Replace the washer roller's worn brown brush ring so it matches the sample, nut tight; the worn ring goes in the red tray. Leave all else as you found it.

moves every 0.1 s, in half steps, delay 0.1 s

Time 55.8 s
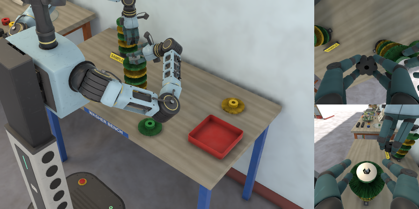C541 R469748618429547552559500581068t519458631i519542631m481542631r481458631e498741516 L463749649500600499528499404023t519521629i519482630m481480630r481518630e388679645

Rt500514499i500479498m500479498r500520498 L491614538500548500500e513564516
Rt500505500i500495500m500495500r500505500 L491616536500548500500e516564512
Rt500505500i500495500m500495500r500505500 L493616536500548498500e516570510
R500498498498500500500t500507499i500490498m500486498r500514497 L493618534502550498500e518574507
Rt500517496i500474493m500471492r500529492 L493618532502550498500
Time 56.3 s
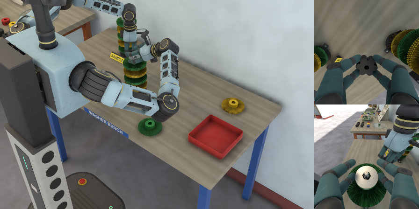C541 R467750620429547552559500581046t519468631i519531631m481533631r481466631e498742517 L461776658499600499490499401023t519521629i519482630m481480630r481518630e390696649

Rt500519494i500470489m500467489r500534488 L495620526502548498500
Rt500494501i500509502m500499500r500502500 L496618516500544498500t499475488i501539473
Rr500502500 L498602506500538498500
Rr500503500 L498582502500530498500
L498558498
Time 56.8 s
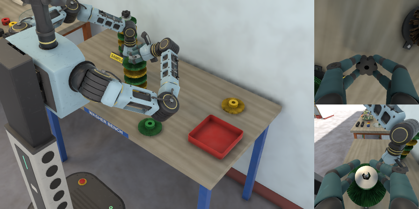C541 R467750620429547552559501581029t519475630i519520629m481532631r481466631e498741518 L461799663500600499460499408023t519521629i519482630m481480630r481518630e393709648

Rr500505499 L498540498502508500500t500480492i500531483m500532483r500469483
Rm500497500 L498522498t500493498i500512496m500512496r500488496
Rr500506499 Lt500501500i500499500m500499500r500501500
Rm500496500r500506499 Lt500503500i500497500m500497500r500503500
Rr500507499 L500498498500502498500t500505500i500495500m500495500r500505500
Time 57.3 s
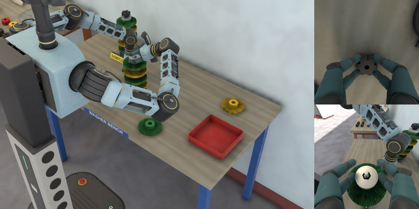C541 R467749620429547552559501581045t519469631i519530631m481533631r481467631e498741518 L461808663499600500453500412025t519522630i519481630m481479630r481520630e395716646

Lt500507500i500491500m500493500r500509500
Rm500495499r500507499 Lt499507501i500491501m500493501
Rr500508499 Lt499503501i500494501m500495501
Rm500494499 Lr500503501
Rr500509499 Lm500499500
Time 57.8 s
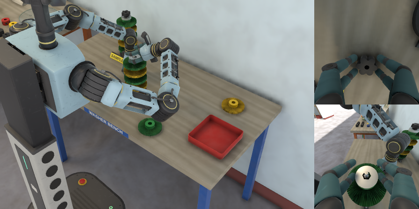C541 R467749620429547552559501581045t519469631i519530631m481533631r481467631e498741518 L461807663500600500452500412043t518530630i519471631m481471631r481529630e395716646

Rm500494499
Rm500493499 L498498498
Rr500510499
hold
Rm500492499
Rr500511499
hold
Rr500511498
R498494498m500491498 L498492498t500506500i500493500m500494500r500506500
R498484498r500512498 L498482498
R498462498t500498500i500502500m500493499r500510498 L498458498498500500500
R498440498m500493499 L498432496496502498500
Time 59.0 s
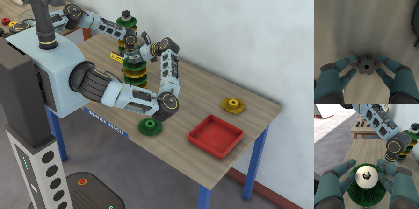C541 R467749620429547552559501581045t519469631i519530631m481532631r481468632e498741518 L461806663500600500452500412051t518534631i519467631m481467631r481534631e395715647

R504430490 L494412492488506494500i500499500
R517436479r500509498 L490404486478512487500
R535456459502498500500e515476474 L489408480471516481500
R558480440502496500500 L489414478465518477500
R572508424502494500500m500491499 L487422476465520475500
